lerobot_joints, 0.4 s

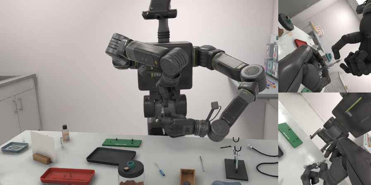R joints 107 -1 -116 49 145 -115 -142, 440 -29 211, -8 0 -100, -98 -18 8, 6, tips 17 32 107, 18 62 108, 7 44 75, -10 40 66, -21 39 60. L joints 78 28 -114 75 -147 -57 -38, 437 -39 176, -65 -73 21, -75 67 2, 0, tips 18 -36 106, 19 -55 108, 7 -45 62, -11 -43 55, -23 -42 51. Torso joints 369. Base. Camera 1377 -72 502, -97 -5 -24, -4 100 -4
{"right_j1.pos": 106.5, "right_j2.pos": -1.5, "right_j3.pos": -116.5, "right_j4.pos": 49.5, "right_j5.pos": 145.3, "right_j6.pos": -115.0, "right_j7.pos": -142.0, "right_grip.pos": 6, "right_thumb_x.pos": 17.4, "right_thumb_y.pos": 32.0, "right_thumb_z.pos": 106.6, "right_index_x.pos": 18.1, "right_index_y.pos": 62.3, "right_index_z.pos": 107.7, "right_middle_x.pos": 6.5, "right_middle_y.pos": 44.0, "right_middle_z.pos": 74.5, "right_ring_x.pos": -10.3, "right_ring_y.pos": 40.2, "right_ring_z.pos": 65.6, "right_little_x.pos": -21.3, "right_little_y.pos": 39.3, "right_little_z.pos": 59.5, "left_j1.pos": 78.1, "left_j2.pos": 27.6, "left_j3.pos": -113.6, "left_j4.pos": 75.3, "left_j5.pos": -146.9, "left_j6.pos": -57.3, "left_j7.pos": -37.6, "left_grip.pos": 0, "left_thumb_x.pos": 18.1, "left_thumb_y.pos": -35.7, "left_thumb_z.pos": 105.9, "left_index_x.pos": 18.9, "left_index_y.pos": -55.2, "left_index_z.pos": 107.7, "left_middle_x.pos": 6.6, "left_middle_y.pos": -45.4, "left_middle_z.pos": 62.4, "left_ring_x.pos": -10.6, "left_ring_y.pos": -43.3, "left_ring_z.pos": 55.3, "left_little_x.pos": -22.5, "left_little_y.pos": -42.4, "left_little_z.pos": 50.9, "t1.pos": 369.3, "forward.pos": 0.0, "left.pos": 0.0, "turn_left.pos": 0.0}

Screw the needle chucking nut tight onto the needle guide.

{"right_j1.pos": 106.4, "right_j2.pos": -1.0, "right_j3.pos": -116.3, "right_j4.pos": 49.5, "right_j5.pos": 146.2, "right_j6.pos": -114.1, "right_j7.pos": -139.0, "right_grip.pos": 0, "right_thumb_x.pos": 17.4, "right_thumb_y.pos": 36.5, "right_thumb_z.pos": 106.7, "right_index_x.pos": 18.6, "right_index_y.pos": 55.5, "right_index_z.pos": 107.8, "right_middle_x.pos": 6.5, "right_middle_y.pos": 44.0, "right_middle_z.pos": 74.6, "right_ring_x.pos": -10.4, "right_ring_y.pos": 40.1, "right_ring_z.pos": 65.6, "right_little_x.pos": -20.9, "right_little_y.pos": 39.3, "right_little_z.pos": 59.6, "left_j1.pos": 78.1, "left_j2.pos": 27.6, "left_j3.pos": -113.6, "left_j4.pos": 75.3, "left_j5.pos": -146.9, "left_j6.pos": -57.3, "left_j7.pos": -37.6, "left_grip.pos": 0, "left_thumb_x.pos": 20.9, "left_thumb_y.pos": -54.8, "left_thumb_z.pos": 94.9, "left_index_x.pos": 23.9, "left_index_y.pos": -34.9, "left_index_z.pos": 89.8, "left_middle_x.pos": 6.6, "left_middle_y.pos": -45.4, "left_middle_z.pos": 61.9, "left_ring_x.pos": -10.8, "left_ring_y.pos": -43.5, "left_ring_z.pos": 54.9, "left_little_x.pos": -21.6, "left_little_y.pos": -42.1, "left_little_z.pos": 50.2, "t1.pos": 369.3, "forward.pos": 0.0, "left.pos": 0.0, "turn_left.pos": 0.0}
